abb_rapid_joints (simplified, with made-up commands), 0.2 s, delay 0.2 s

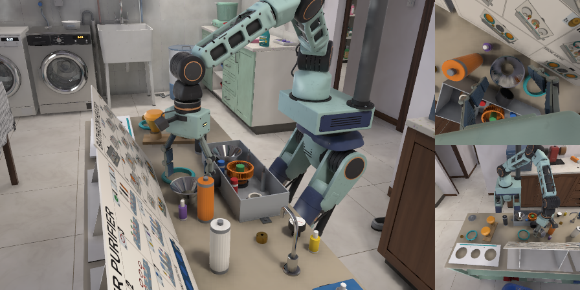R joints -51 54 -37 77 34 61 -35, 555 289 894, 1 0 -100, 70 -72 1, 104. Torso joints 353. Base. Camera 754 1110 1361, -29 -86 -41, -95 31 2
MoveAbsJ [-51.0,53.7,-37.5,76.6,33.8,60.6,-35.5], v10, fine, tool0;
g_MoveTo 104.0;
Set_torso [353.0];
Set_base [0.0,0.0,0.0];

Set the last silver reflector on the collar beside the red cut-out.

MoveAbsJ [-50.4,55.2,-36.4,76.8,34.3,58.7,-35.7], v40, fine, tool0;
